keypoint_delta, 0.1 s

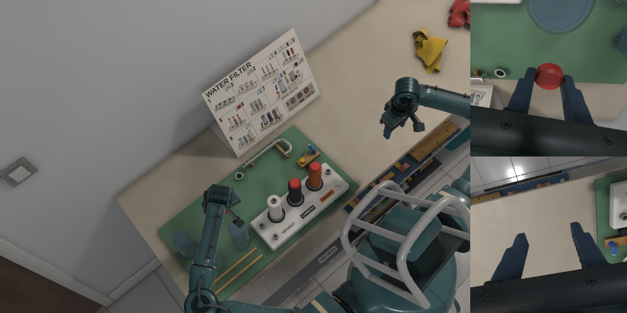R 326 1330 769, 0 100 0, -78 0 -62, 54. L -229 1400 561, -11 97 22, -90 0 -44, 33. Base. Camera 2393, -12 88 47, 99 13 0

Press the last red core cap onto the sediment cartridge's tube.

R500500500 L543487502538500522481500487 B500500500
